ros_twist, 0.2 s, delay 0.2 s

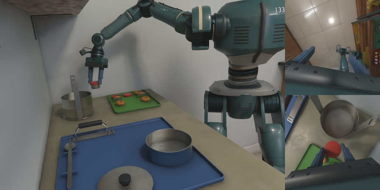R 63 -724 147, 30 -9 -95, -28 -96 0, 51. L 380 373 242, 0 0 -100, 0 -100 0, 110. Base. Camera 1015 -265 388, -93 -21 -30, -20 98 -7

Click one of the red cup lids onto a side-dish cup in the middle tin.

right_twist: {linear: {x: 0.152, y: -0.146, z: 0.006}, angular: {x: 0.00, y: 0.00, z: -1.18}}
right_gripper: {position: 0.039}
left_twist: {linear: {x: 0.000, y: 0.000, z: 0.000}, angular: {x: 0.00, y: 0.00, z: 0.00}}
left_gripper: {position: 0.110}
cmd_vel: {linear: {x: 0.000, y: 0.000}, angular: {z: 0.00}}
